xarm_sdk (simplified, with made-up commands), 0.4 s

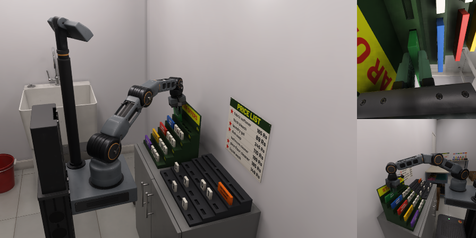R 566 380 240, 16 0 -99, -99 2 -16, 11. Base. Camera -90 -1188 978, 35 84 -42, 93 -37 4
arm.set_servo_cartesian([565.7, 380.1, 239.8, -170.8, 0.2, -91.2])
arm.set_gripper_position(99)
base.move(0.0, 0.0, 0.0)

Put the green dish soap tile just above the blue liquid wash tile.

arm.set_servo_cartesian([566.2, 379.6, 230.6, -170.8, 0.2, -91.2])
arm.set_gripper_position(0)
